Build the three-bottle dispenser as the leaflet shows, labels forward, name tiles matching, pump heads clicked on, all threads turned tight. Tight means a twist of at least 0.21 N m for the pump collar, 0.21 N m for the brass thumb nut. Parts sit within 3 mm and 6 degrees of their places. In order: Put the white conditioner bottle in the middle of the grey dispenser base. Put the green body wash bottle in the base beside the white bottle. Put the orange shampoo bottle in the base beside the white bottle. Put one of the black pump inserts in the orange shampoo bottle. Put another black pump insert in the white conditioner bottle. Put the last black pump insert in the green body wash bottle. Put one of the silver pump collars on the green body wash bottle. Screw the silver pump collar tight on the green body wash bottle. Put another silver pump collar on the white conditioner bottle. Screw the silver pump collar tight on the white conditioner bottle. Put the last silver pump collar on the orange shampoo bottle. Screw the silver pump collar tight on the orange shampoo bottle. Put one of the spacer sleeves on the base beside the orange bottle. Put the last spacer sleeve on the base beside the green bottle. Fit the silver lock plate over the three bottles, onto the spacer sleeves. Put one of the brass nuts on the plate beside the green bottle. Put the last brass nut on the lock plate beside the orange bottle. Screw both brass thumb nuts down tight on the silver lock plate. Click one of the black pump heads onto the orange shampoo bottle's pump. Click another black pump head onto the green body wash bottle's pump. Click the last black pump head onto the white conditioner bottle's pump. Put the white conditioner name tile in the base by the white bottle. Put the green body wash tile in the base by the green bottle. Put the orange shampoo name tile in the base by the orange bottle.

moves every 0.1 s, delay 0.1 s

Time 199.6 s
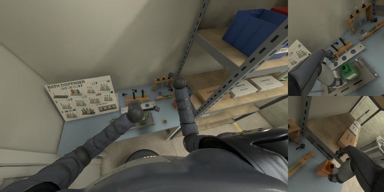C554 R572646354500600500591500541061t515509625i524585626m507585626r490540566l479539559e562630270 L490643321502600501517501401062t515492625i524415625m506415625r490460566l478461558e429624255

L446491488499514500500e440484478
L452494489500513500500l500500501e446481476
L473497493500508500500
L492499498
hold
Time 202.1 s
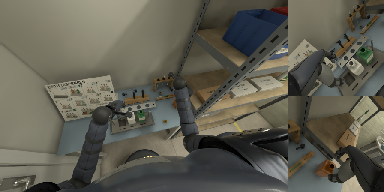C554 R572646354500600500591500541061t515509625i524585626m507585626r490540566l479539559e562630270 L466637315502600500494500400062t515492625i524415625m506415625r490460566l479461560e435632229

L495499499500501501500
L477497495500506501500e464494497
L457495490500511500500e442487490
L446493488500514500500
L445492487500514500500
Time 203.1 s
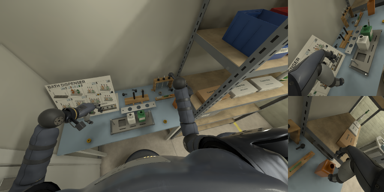C554 R572646354500600500591500541061t515509625i524585626m507585626r490540566l479539559e562630270 L427632307501600500459500409062t515492625i524415625m506415625r490460566l479461560e397616216

L468496493500508500500
L483497496
hold
L501500500
L501500500500501501500
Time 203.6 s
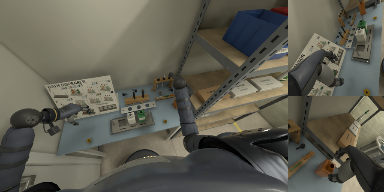C554 R572646354500600500591500541061t515509625i524585626m507585626r490540566l479539559e562630270 L414630304501600500448501414062t515492625i524415625m506415625r490460566l479461560e390609211

hold
L500500500500500500500
R500501500t500498500i500502500m499502500
R500509499500501500500 L500500500
R500517498
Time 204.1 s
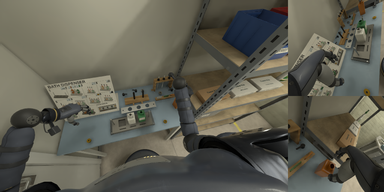C554 R572646354500600500591500541062t515508625i524585626m507585626r490540566l479539559e562630270 L414630304500600500448500415062t515492625i524415625m506415625r490460566l479461560e390609211

R500522499
R500523500
R500520500e504501495
R500514500e508500497
R500507500e505499499
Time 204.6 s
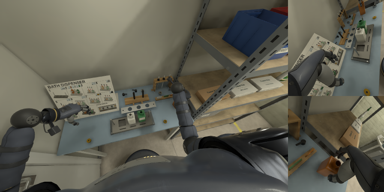C554 R572657354500600500592500540065t515507625i524587626m506587626r490540566l479539559e562630266 L414630304500600500448500415062t515492625i524415625m506415625r490460566l479461560e390609211

hold
hold
R500500499t500503500i500497500m500496500
Rt500511500i500489500m500488500
Ri500489500m500488500
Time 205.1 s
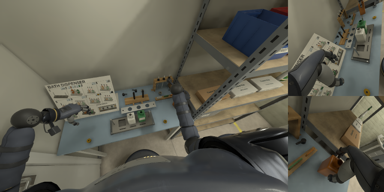C554 R572659354500600500592500540064t515507625i524587626m506586626r490540566l479539559e563630266 L414630304500600500448500415062t515492625i524415625m506415625r490460566l479461560e390609211

Rt500511500i500489500m500493500
Rt500499500i500499500m500499500
Rt501516497i499493498m500492497r500500499l500500499
Rt503533492i498485497m500484495r500500497l500500498
Rt504545484i498478495m500478492l500500497
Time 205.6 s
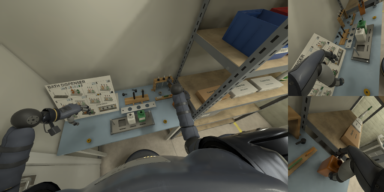C554 R572659353500600500592500540048t515514625i524577626m506577626r490540566l479539559e563630266 L414630304500600500448500415062t515492625i524415625m506415625r490460566l479461560e390609211

Ri498478495r500500497
Rt504545484i498476494m499476492r500500497l501501498
R500500500r500500497l501501498
Rt504542485r500500497l501501498
Rt504538488i498479496m499479494r500500497l500500498
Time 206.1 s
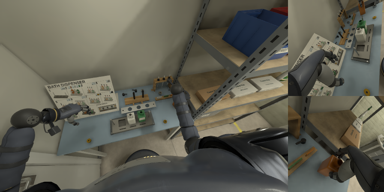C554 R572659353500600500592500540045t515516624i524577625m506577625r490540561l479540555e563630266 L414630304500600500448500415062t515492625i524415625m506415625r490460566l479461560e390609211

R500497500500499500500t503532491i498483497m500483495l500500498
R500484500500493500500t502529493i498485497m500484496r500501497l500500498e515498501
R500470500500485500500t502526494i499486497m500486496e525496501
R501463500500477500500t502524495i499487498l500501499
R501460500500472500500i499488498m500487496r499501499
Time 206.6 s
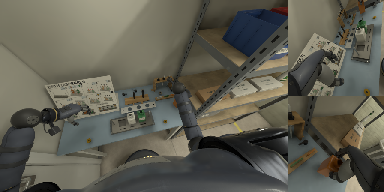C554 R572653353500600500586500550046t515515625i524577625m506576626r491541557l479540552e569630266 L414630304500600500448500415062t515492625i524415625m506415625r490460566l479461560e390609211

R500459500500470500500t502527494i499487498m500486496l500501499
R499460500500470500500t502532492i498484497m499484495r499502499
R497460499500471500500t503536489i498482496m499481494e534486508
R492461497500471500500t503538488i498480495m499480493e533484511
R485466494499470500500t503539488
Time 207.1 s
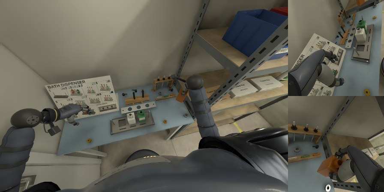C554 R571631353501600500547499588046t515515624i524576625m506576625r490543556l478542551e586624268 L414630304500600500448500415062t515492625i524415625m506415625r490460566l479461560e390609211

R477472491499470501500
R469480489500471501500t503538489i498481496
R464488488500471501500t503536489i498482496m499482494
R463495487500471500500t503534491i498483497m499483495
R463499486500471500500t503532492i499484497
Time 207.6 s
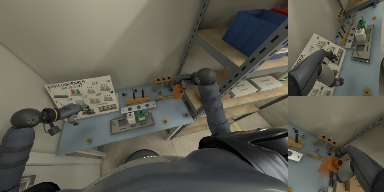C554 R558617348501600500491500600045t515515624i524576625m506576625r490543556l478542551e593619272 L414630304500600500448500415062t515492625i524415625m506415625r490460566l479461560e390609211

R462500486499471501500t503531492i499485497m500484495
R462501487499470501500t502530493
R462501487500470501500t502529493m500485496
R462500487500471501500
R462500487499471501500
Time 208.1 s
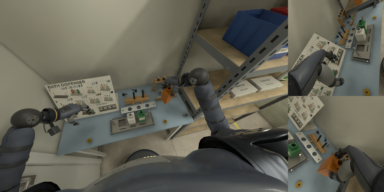C554 R537617341501600501439500579046t515515624i524576625m506576625r490543556l478542551e593618276 L414630304500600500448500415062t515492625i524415625m506415625r490460566l479461560e390609211

R462501487499471501500t502531492m499484495e486499518
R462501487499471501500e482500519
R461500486500471501500
R461500486500471500500t503532492i498484497m500483495
R462500487499471500500
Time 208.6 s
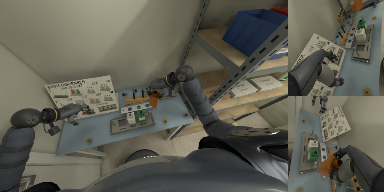C554 R516617333500600500406500534046t515515624i524576625m506576625r490543556l478542551e586617287 L414630304500600500448500415062t515492625i524415625m506415625r490460566l479461560e390609211

R463500487499470501500
R462500487500470501500e469497520
R462499486500471500500e472491524
R462499486500471500500e475485527
R463500487500471501500e472485524
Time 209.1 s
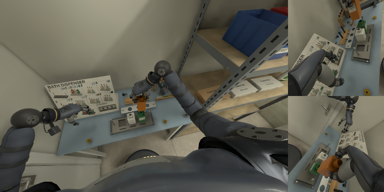C554 R495617325501600500403501478046t515515624i524576625m506576625r490543556l478542551e571613300 L414630304500600500448500415062t515492625i524415625m506415625r490460566l479461560e390609211

R463500486499471501500e470482524
R463500486499471500500e467480523
R465500487500473500500e469478522
R478500492500484501500e482484514
R494500498500495501500
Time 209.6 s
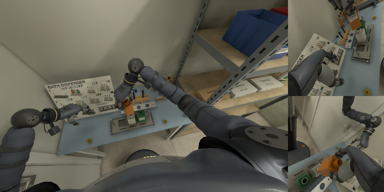C554 R474617318501600500429501429046t515515624i524576625m506576625r490543556l478542551e555603313 L414630304500600500448500415062t515492625i524415625m506415625r490460566l479461560e390609211

hold
hold
R501499500
hold
R498500500
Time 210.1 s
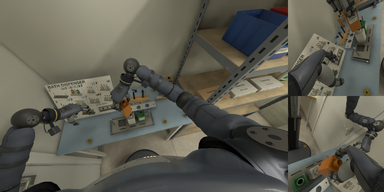C554 R473617317500600500433500426046t515515624i524576625m506576625r490543556l478542551e553601314 L414630304500600500448500415062t515492625i524415625m506415625r490460566l479461560e389609211

hold
R500499500
hold
hold
hold
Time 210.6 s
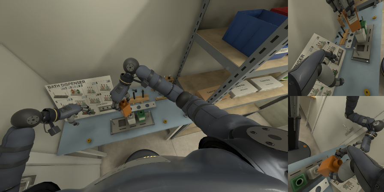C554 R472617317500600500432500426046t515515624i524576625m506576625r490543556l478542551e553601314 L414630304500600500448500415062t515492625i524415625m506415625r490460566l479461560e390609211

R485506494500487500500e487487510
R472514489500475500500e473474517
R471523490500471500500e468473515
R478530493500471500500e467483505
R488535496500471500500
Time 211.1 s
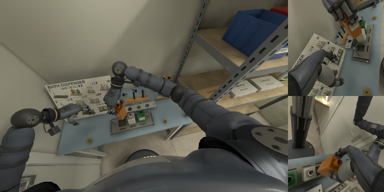C554 R463623314500600500458500409046t515515624i524576625m506576625r490543556l478541551e544593320 L414630304500600500448500415062t515492625i524415625m506415625r490460566l479461560e390609211

R495538497500470501500e471495495
R499539498500470501500e474488499
R500537500500473500500e474484500
R500533501500480500500e478489498
R500526500500488500500e485497495
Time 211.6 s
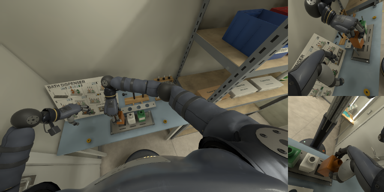C554 R460644313501600500512500401046t515515624i524576625m506576625r490543556l478541551e527587318 L414630304500600500448500415062t515492625i524415625m506415625r490460566l479461560e390609211

R500514500500494501500t501531492i499484497
hold
hold
hold
hold
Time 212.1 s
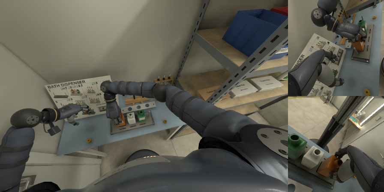C554 R460651313500600500523500403046t514515624i524576625m507576625r490543556l478541551e523587317 L414630304500600500448500415062t515492625i524415625m506415625r490460566l479461560e390609211

hold
R500500499500500499500
R500501498501501499500
R500502498501501499500
R500504500t503531492i499485497m499484495
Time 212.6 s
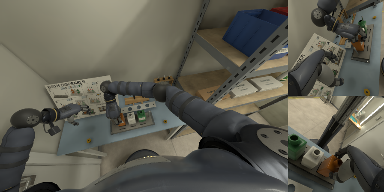C554 R460651312501600500523500403046t514515624i524576625m507576625r490543556l478541551e523587317 L414630304500600500448500415062t515492625i524415625m506415625r490460566l479461560e390609211

R500505500
R500505500
R500505500
R501505500
R501506500
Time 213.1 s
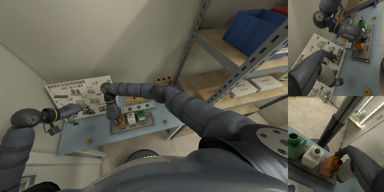C554 R460654312502600500522500403046t514515624i525576625m506576625r490543556l478541551e522588316 L414630304500600500448500415062t515492625i524415625m506415625r490460566l479461560e390609211

R500506500
R500505500
R500505500
R500504500t504531492i498485497
hold
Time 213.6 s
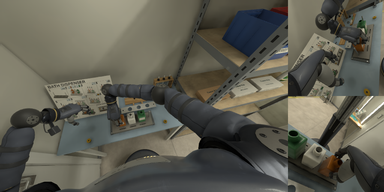C554 R460657312502600501522500403046t514515624i525576625m506576625r490543556l478541551e522589315 L414630304500600500448500415062t515492625i524415625m506415625r490460566l479461560e390609211

hold
Rt502516498i499492499m499492498
R500501500t499500500i501500500m500500501
Rt499499500i500501500m500502500
Rt499498500i500503500m500503500
Rt500497500i500504500m500504500
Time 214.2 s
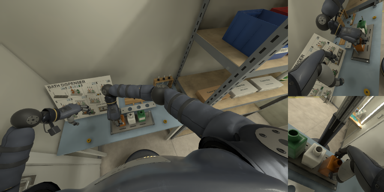C554 R460657313501600501522500403049t515513625i525578625m506577626r490543556l478541551e521589315 L414630304500600500448500415062t515492625i524415625m506415625r490460566l479461560e390609211

Rt500493500i500508500m500507500r500499502l500499501
Rt500494500i500506500r501497503l501497503
Rt500497500i499503500r500498506l500498505
Rt500501500r500499504
Rl500500502
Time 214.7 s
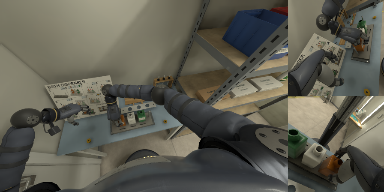C554 R460658312501600501522500403063t515507625i524585626m506585626r490540559l479539554e521589314 L414630304500600500448500415062t515492625i524415625m506415625r490460566l479461560e390609211

R500492500r500501504l500501503
R500479500
R501470500
R501469500r500500502l501500501e506485511
R500476500r500499501e503485509
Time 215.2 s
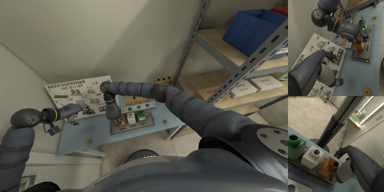C554 R460650312501600501522500403061t515508625i524585626m506585626r490541565l478540558e524587317 L414630304500600500448500415062t515492625i524415625m506415625r490460566l479461560e390609211

R500489500e501492504
Rl500499501
hold
hold
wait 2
R501500500
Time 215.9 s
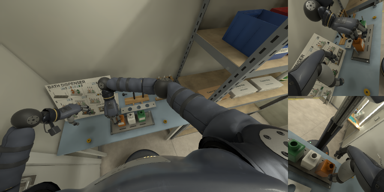C554 R460644312501600501522500403061t515508625i524585626m506585626r490540566l478539559e524583319 L414630304500600500448500415062t515492625i524415625m506415625r490460566l479461560e390609211

hold
R501500500
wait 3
Rt500498500i499503500m500495498
Rt500492501i496510501m499481489
Rt500485500i494517500m499462469
Rt501482498i494516498m500465456
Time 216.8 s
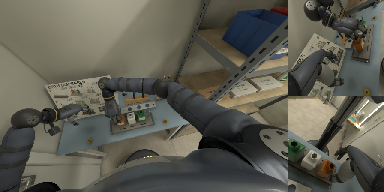C554 R460644312501600501522500403063t515504625i522592626m506572619r490540566l478539559e525583319 L414630304500600500448500415062t515492625i524415625m506415625r490460566l479461560e390609211

Ri495510497m501479461
Rt500493498
hold
Rm500500498
hold
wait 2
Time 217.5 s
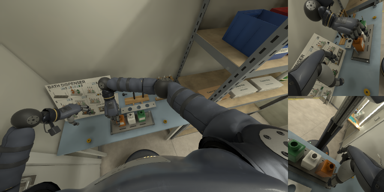C554 R460644312501600501522500403071t515488623i515605623m506544574r490540566l478539559e525583319 L414630304500600500448500415062t515492625i524415625m506415625r490460566l479461560e390609211

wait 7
R507491508500508500500t500512502i499487502
R515483518500517500500t500517502i499481502e530491515
R524485528500523500500t500516501e541491517
R530490534500527501500t500511500i500488500e546496514
R532493538500528501500t500510500i500488500
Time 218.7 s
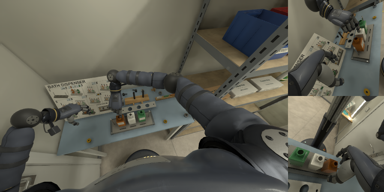C554 R468638322502600501495501400046t515504625i515587625m506544574r490540566l478539559e536580324 L414630304500600500448500415062t515492625i524415625m506415625r490460566l479461560e390609211

R532495538499528500500t500513500i500488500
R531497537499528500500t500512500i500488500
R531496538500528500500t500510500
R532496538501528500500t500509500i500494500
R530496535501526500500t501501499i501495499e535494498
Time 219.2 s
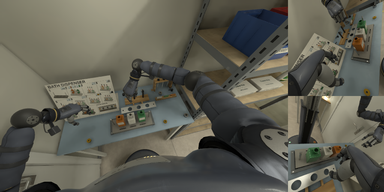C554 R485635343501600499444500417022t515520625i515572625m506543574r490540566l478539559e560580327 L414630304500600500448500415062t515492625i524415625m506415625r490460566l479461560e390609211

R519498521500516500500t502515496i503481495m500500498r500500498l501501498
R506499507t500503499i500497499m500501500r500500501l501500500
Rt501518496i502486496m500500498r500500499l500500499
Rt499496502i498509503m500500501r500500501l500500501
Rt500505499i500496499m500500499r500500499l500500499
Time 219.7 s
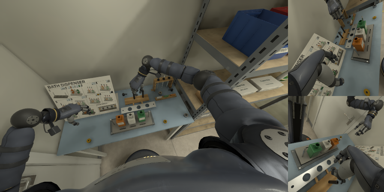C554 R492635350501600499429500430002t516534622i517558623m506544573r490540565l479539559e570578326 L414630304500600500448500415062t515492625i524415625m506415625r490460566l479461560e390609211

Rt499491503i498510503m500500502r500500501l500500501
Rm500500501e500505498
Re498515494
R499500499e495522491
Rt500499500e493524490
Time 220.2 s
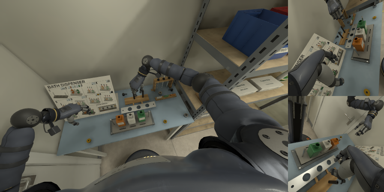C554 R492635350501600499429500430014t515526625i515567626m506544574r490540566l478539560e569581325 L414630304500600500448500415062t515492625i524415625m506415625r490460566l479461560e390609211

Re492523489
Re490522489
Re488522488
Re486521488
Re485519488
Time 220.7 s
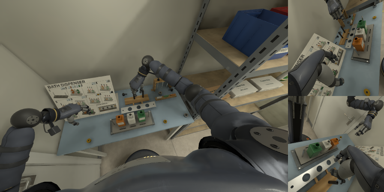C554 R492635350501600499429500430015t515526625i515567626m506544574r490540566l478539560e564594319 L414630304500600500448500415062t515492625i524415625m506415625r490460566l479461560e390609211

R499500500501500500500e483518488
R500500500e482517488
Re487511492
hold
R500500500
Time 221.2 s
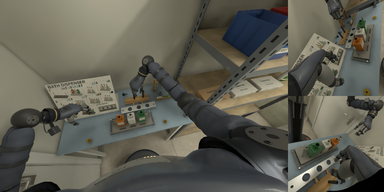C554 R492635350501600500429500430015t515526625i515567626m506544574r490540566l478539560e556603313 L414630304500600500448500415062t515492625i524415625m506415625r490460566l479461560e390609211

hold
hold
R513498516500512500500e517494504
R527496533500524500500e528492504
R534495539500529501500
R534496538500529501500
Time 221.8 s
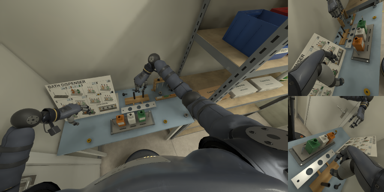C554 R499634360501600500415501448015t515526625i515567626m506544574r490540566l478539560e562601314 L414630304500600500448500415062t515492625i524415625m506415625r490460566l479461560e390609211

R533496538500528500500
R531496538501528500500
R530496538501528500500
R531496538501528500500
R532496538501528500500
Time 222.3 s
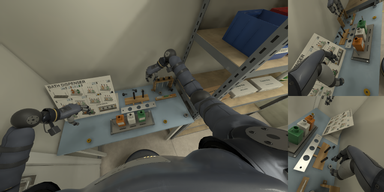C554 R517631381500600500400500500015t515526625i515567626m506544574r490540566l478539560e572599314 L414630304500600500448500415062t515492625i524415625m506415625r490460566l479461560e390609211

R532498537500528500500
R529501534500526500500
R524506530501523499500
R515513520501517499500
R508517509501510500500
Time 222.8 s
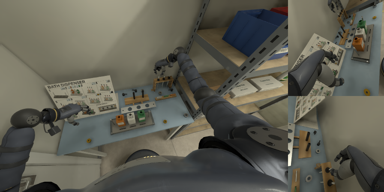C554 R532633399500600500411500546015t515526625i515567626m506544574r490540566l478539560e575595316 L414630304500600500448500415062t515492625i524415625m506415625r490460566l479461560e390609211

R503513503501505500500
hold
hold
hold
R499508500
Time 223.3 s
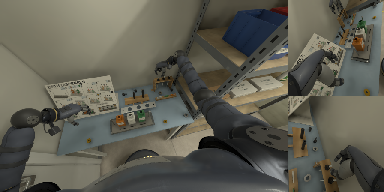C554 R533637401500600500415500552015t515526625i515567626m506544574r490540566l478539560e575597315 L414630304500600500448500415062t515492625i524415625m506415625r490460566l479461560e390609211

R500516500
R500520500
R500519500
R500516499
R500512499
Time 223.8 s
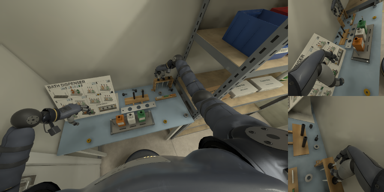C554 R533646401500600500415500552015t515526625i515567626m506544574r490540566l478539560e573598314 L414630304500600500448500415062t515492625i524415625m506415625r490460566l479461560e390609211

R500506500
R500502500
hold
Rt500506500i500495500
Rt500507500i500494500
Ri500494500
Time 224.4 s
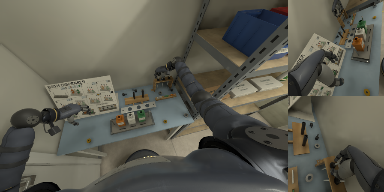C554 R533648401500600500415500552013t515527625i515567626m506544574r490540566l478539560e572599314 L414630304500600500448500415062t515492625i524415625m506415625r490460566l479461560e390609211

Rt500506500i501493500
Rt500505500i501494500
Rt500505500i501493500
Rt500504498i500495498
Rt501509497i501491497m500500498r500500498l501500498
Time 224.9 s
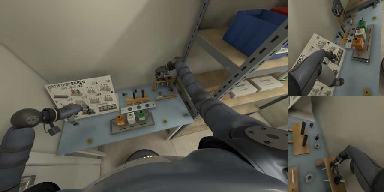C554 R533648401500600500415500552002t515534625i516559627m506544574r490540566l478539560e572599314 L414630304500600500448500415062t515492625i524415625m506415625r490460566l479461560e390609211

Rt501514495i502487495m500500497r500500497
Ri502487495l501500497
Rt502515495i503486495m500500497r500500497l501500497
Rm500500497r500500497
Rm500500497r500500497l500500498
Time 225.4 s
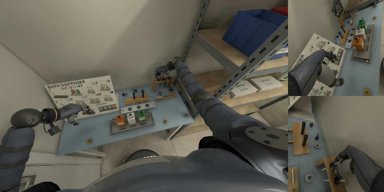C554 R533648401500600500415500552001t515535624i516558626m506544571r490540563l479539557e572599314 L414630304500600500448500415062t515492625i524415625m506415625r490460566l479461560e390609211

Ri501486495m500500497r500500497l500500498
hold
R500497500t502514496m500500497r500501497l500501498
R500485500
R500470500m500500497l500501498
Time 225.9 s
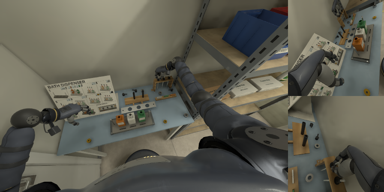C554 R533648400500600500415500552001t515535624i516558626m506544567r490540559l479539553e573599314 L414630304500600500448500415062t515492625i524415625m506415625r490460566l479461560e390609211

R500458500m500500497r499501498
R500452499
R500449500
R498450498m500501499r500502499l500501499
R488460486
